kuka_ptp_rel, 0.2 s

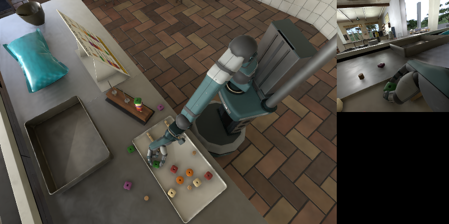R joints -28 26 112 -19 65, 617 340 18, 24 75 -62, 95 -31 0, 16, tips 15 25 124, 15 69 125, 6 44 69. Torso joints 504. Camera 583 477 810, -9 -43 -90, -97 23 -1

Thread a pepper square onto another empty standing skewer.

PTP_REL {A1 0.12, A2 -1.78, A3 -0.03, A4 1.60, A5 0.57}
GRIP(1.0)
SET_thumb({thumb_x -0.2, thumb_y 2.3, thumb_z -0.5})
SET_index({index_x 0.7, index_y -1.7, index_z -0.5})
SET_middle({middle_x 0.0, middle_y 0.0, middle_z -1.1})
